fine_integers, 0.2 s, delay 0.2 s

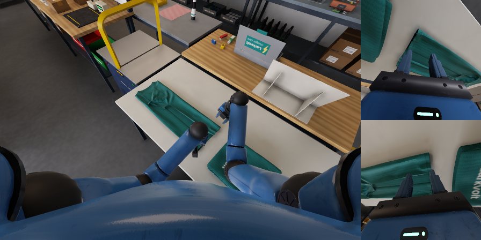R 525 -250 151, 12 10 -99, -72 -68 -16, 45. L 383 -91 144, 18 -7 -98, 37 93 0, 45. Base. Head 0 60. Camera 97 0 873, 50 0 -87, 0 -100 0
52550,-24954,15095,-27510,11925,-1115,4455,38255,-9121,14361,5554,29006,-491,4493,0,0,0,16,10456

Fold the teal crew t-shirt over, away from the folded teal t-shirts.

52673,-25269,14622,-27939,11577,-760,4455,38355,-10398,14371,9181,28191,289,4493,4,12,-1,23,10456
